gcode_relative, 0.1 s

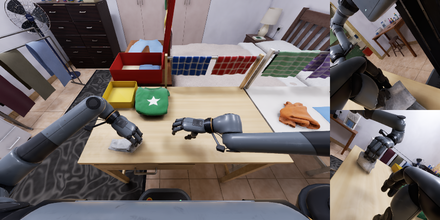R 391 -78 849, 10 35 -93, 30 88 36, 49, tips 17 14 124, 27 80 125, 6 80 125, -16 80 121. L 353 145 845, -13 -25 -96, 47 84 -28, 0, tips 16 -44 121, 24 -58 125, 6 -59 125, -13 -51 121. Base. Head 0 50. Camera 127 0 1349, 64 0 -77, 0 -100 0

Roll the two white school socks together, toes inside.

T1 G91 G1 X0.0 Y0.0 Z0.0 A0.0 B0.0 C0.0 S49.4
T2 G91 G1 X2.2 Y2.1 Z0.7 A-1.5 B0.8 C1.5 S0.0
T2 M100 (middle) 0.0 0.9 -0.1
